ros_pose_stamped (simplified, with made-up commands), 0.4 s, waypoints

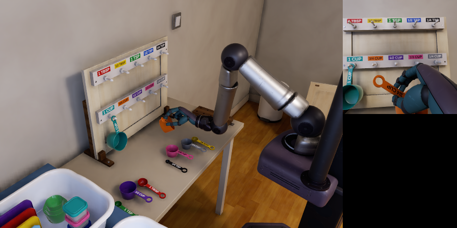R 599 181 152, 59 66 -46, 74 -22 64, 12, tips 16 34 124, 24 61 125, 7 61 125, -10 43 56, -22 42 51. Base. Camera -231 987 904, 60 -60 -52, -70 -71 1
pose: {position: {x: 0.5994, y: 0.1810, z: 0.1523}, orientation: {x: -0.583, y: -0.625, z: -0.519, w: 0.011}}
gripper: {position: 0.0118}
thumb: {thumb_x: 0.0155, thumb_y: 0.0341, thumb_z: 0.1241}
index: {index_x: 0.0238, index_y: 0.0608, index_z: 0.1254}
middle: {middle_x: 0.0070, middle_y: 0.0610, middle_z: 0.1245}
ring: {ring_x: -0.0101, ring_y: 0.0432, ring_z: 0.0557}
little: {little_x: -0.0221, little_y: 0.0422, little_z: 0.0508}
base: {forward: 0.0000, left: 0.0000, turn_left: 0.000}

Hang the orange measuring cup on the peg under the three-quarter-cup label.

pose: {position: {x: 0.6173, y: 0.2425, z: 0.1596}, orientation: {x: -0.692, y: -0.401, z: -0.600, w: 0.030}}
gripper: {position: 0.0000}
thumb: {thumb_x: 0.0173, thumb_y: 0.0530, thumb_z: 0.1172}
index: {index_x: 0.0226, index_y: 0.0519, index_z: 0.1225}
middle: {middle_x: 0.0061, middle_y: 0.0527, middle_z: 0.1210}
ring: {ring_x: -0.0102, ring_y: 0.0435, ring_z: 0.0556}
little: {little_x: -0.0217, little_y: 0.0422, little_z: 0.0507}
base: {forward: 0.0001, left: 0.0000, turn_left: 0.000}
